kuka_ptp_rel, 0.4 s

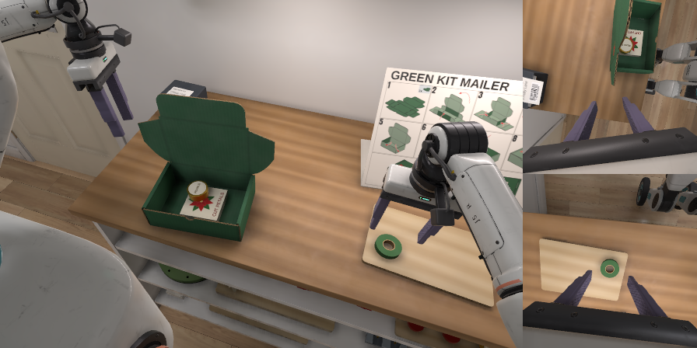R joints 92 72 -87 93 -91 91 -156, 471 -447 88, 8 -1 -100, 6 100 0, 84. L joints 112 39 -102 81 -66 93 -29, 507 209 177, -7 -11 -99, -94 -33 10, 60. Torso joints 289. Base. Camera 57 -288 647, 63 21 -75, 31 -95 0

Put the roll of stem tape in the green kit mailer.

R: PTP_REL {A1 -4.32, A2 0.39, A3 -1.36, A4 -0.09, A5 -1.52, A6 -5.42, A7 -0.34}
